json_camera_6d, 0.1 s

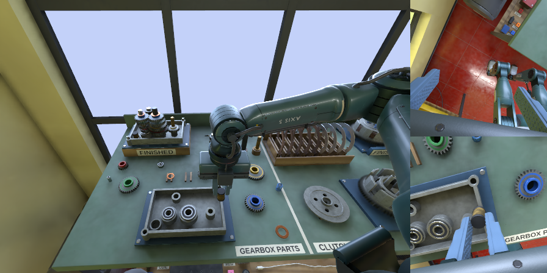R 43 141 462, 0 79 62, 100 -1 1, 20. L -445 136 181, 0 79 61, 94 -21 27, 110. Base. Head -20 38. Camera 488, 0 -79 -61
{"right": {"position": [0.043, 0.141, 0.462], "rotation": [-0.018, -0.619, 0.785, 1.000, -0.014, 0.012], "gripper": 0.020}, "left": {"position": [-0.445, 0.136, 0.181], "rotation": [-0.344, -0.569, 0.747, 0.939, -0.211, 0.271], "gripper": 0.110}, "base": [0.000, 0.000, 0.000], "head": [-0.350, 0.659]}

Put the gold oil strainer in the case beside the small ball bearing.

{"right": {"position": [-0.008, 0.152, 0.449], "rotation": [-0.026, -0.618, 0.785, 1.000, -0.013, 0.023], "gripper": 0.000}, "left": {"position": [-0.445, 0.136, 0.181], "rotation": [-0.343, -0.570, 0.747, 0.939, -0.211, 0.271], "gripper": 0.110}, "base": [0.000, 0.000, 0.000], "head": [-0.349, 0.659]}
